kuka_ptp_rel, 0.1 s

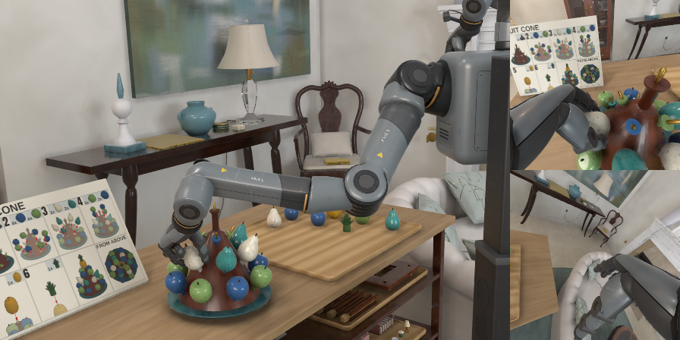R joints 84 56 -43 99 -111 99 -126, 544 -64 505, 0 0 -100, 100 0 0, 96, tips 17 -13 122, 29 106 123, 6 107 125, -18 107 121. L joints -36 28 79 79 73 -79 -11, 7 740 137, 35 -33 -88, -49 -86 13, 41, tips 17 -16 124, 26 -73 125, 6 -72 125, -14 -43 56. Torso joints 749. Base. Camera -1316 632 645, 97 -3 -23, -4 -100 -4

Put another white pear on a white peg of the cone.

L: GRIP(39.6)
L: SET_thumb({thumb_x 0.0, thumb_y 5.1, thumb_z 0.0})
L: SET_index({index_x 0.0, index_y -3.0, index_z 0.0})
L: SET_middle({middle_x 0.0, middle_y -3.1, middle_z 0.0})
